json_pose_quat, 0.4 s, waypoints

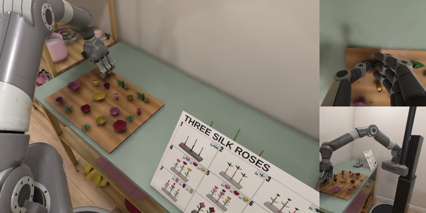R 411 638 54, 19 3 -98, 43 -90 6, 9, tips 0 -17 175, 30 14 178, 0 16 178, -30 14 178. Camera 268 -271 764, 31 60 -74, 91 -42 3
{"arm": {"position": [0.411, 0.638, 0.054], "rotation": [0.006, 0.970, 0.221, 0.099], "gripper": 0.009, "thumb": [0.000, -0.017, 0.175], "index": [0.030, 0.014, 0.178], "middle": [0.000, 0.016, 0.178], "ring": [-0.030, 0.014, 0.178]}}

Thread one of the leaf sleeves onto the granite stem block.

{"arm": {"position": [0.411, 0.638, 0.076], "rotation": [0.004, 0.969, 0.228, 0.099], "gripper": 0.000, "thumb": [0.000, -0.015, 0.174], "index": [0.030, 0.015, 0.178], "middle": [0.000, 0.014, 0.178]}}
